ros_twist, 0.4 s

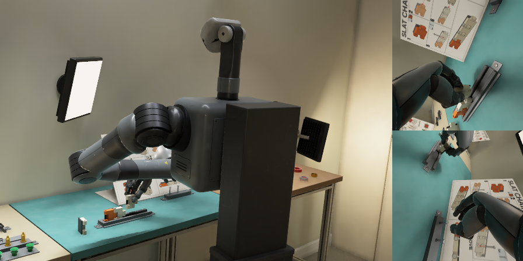R 621 -154 929, 36 -9 -93, 22 97 -1, 20, tips 17 29 123, 25 65 124, 6 65 124, -13 40 67. L 487 83 922, -6 51 -86, -100 -5 4, 13, tips 17 -31 123, 25 -61 124, 6 -59 125, -14 -43 56. Camera -1004 782 1504, 82 -53 -19, -53 -84 6

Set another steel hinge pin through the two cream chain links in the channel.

right_twist: {linear: {x: 0.000, y: 0.000, z: -0.001}, angular: {x: 0.00, y: 0.00, z: 0.00}}
right_gripper: {position: 0.020}
right_thumb: {thumb_x: 0.000, thumb_y: 0.000, thumb_z: 0.000}
right_index: {index_x: 0.000, index_y: 0.000, index_z: 0.000}
right_middle: {middle_x: 0.000, middle_y: 0.000, middle_z: 0.000}
right_ring: {ring_x: 0.000, ring_y: 0.000, ring_z: 0.000}
left_twist: {linear: {x: 0.001, y: -0.007, z: -0.026}, angular: {x: 0.10, y: 0.05, z: 0.06}}
left_gripper: {position: 0.000}
left_thumb: {thumb_x: 0.000, thumb_y: 0.000, thumb_z: 0.000}
left_index: {index_x: 0.000, index_y: 0.000, index_z: 0.000}
left_middle: {middle_x: 0.000, middle_y: 0.000, middle_z: 0.000}
left_ring: {ring_x: 0.000, ring_y: 0.000, ring_z: 0.000}
